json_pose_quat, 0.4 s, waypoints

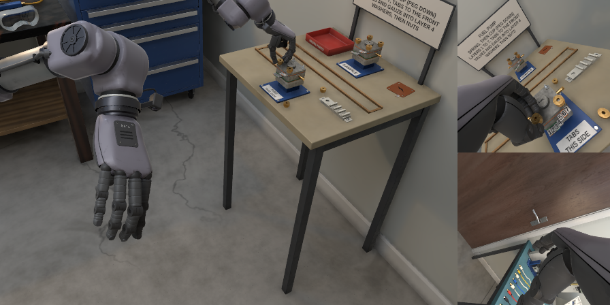R 338 -368 291, -13 -48 -87, 90 -42 10, 96, tips 15 -12 123, 26 105 124, 5 106 125, -16 106 122, -40 102 103. L 220 493 106, 0 -1 -100, -60 -80 0, 20, tips 15 -29 124, 22 -65 125, 5 -65 125, -11 -40 66, -27 -38 59. Base. Camera 700 -662 797, -37 65 -66, 86 52 3
{"right": {"position": [0.338, -0.368, 0.291], "rotation": [0.176, 0.820, 0.511, -0.188], "gripper": 0.096, "thumb": [0.015, -0.012, 0.123], "index": [0.026, 0.105, 0.124], "middle": [0.005, 0.106, 0.125], "ring": [-0.016, 0.106, 0.122], "little": [-0.040, 0.102, 0.103]}, "left": {"position": [0.220, 0.493, 0.106], "rotation": [0.003, 0.949, -0.316, 0.001], "gripper": 0.020, "thumb": [0.015, -0.029, 0.124], "index": [0.022, -0.065, 0.125], "middle": [0.005, -0.065, 0.125], "ring": [-0.011, -0.040, 0.066], "little": [-0.027, -0.038, 0.059]}, "base": [0.000, 0.000, 0.000]}

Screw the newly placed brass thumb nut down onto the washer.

{"right": {"position": [0.339, -0.368, 0.292]}, "left": {"position": [0.221, 0.494, 0.105], "rotation": [0.000, 0.988, 0.154, 0.001], "index": [0.022, -0.065, 0.126], "middle": [0.005, -0.064, 0.126], "ring": [-0.011, -0.040, 0.065]}}
